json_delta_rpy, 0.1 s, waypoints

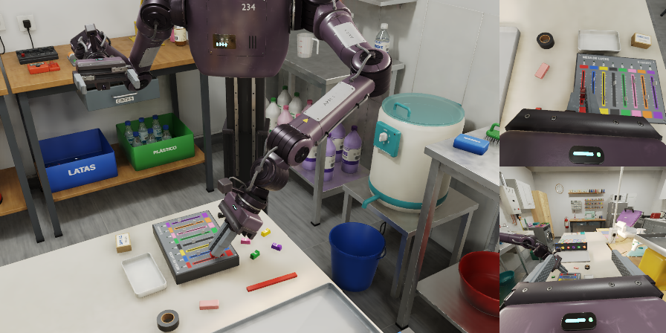R 430 -260 360, 84 53 -7, 54 -84 7, 110. L 622 5 57, 31 -54 -78, -87 -50 0, 10. Camera 1438 161 752, -86 -8 -50, -10 100 0

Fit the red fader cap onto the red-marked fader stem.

{"right": {"position": {"x": 1.4, "y": -0.3, "z": -0.6}}, "left": {"position": {"x": -1.4, "y": 1.9, "z": -11.9}, "rotation": {"roll": 0.5, "pitch": 0.2, "yaw": -0.2}, "grip": 0.00}}
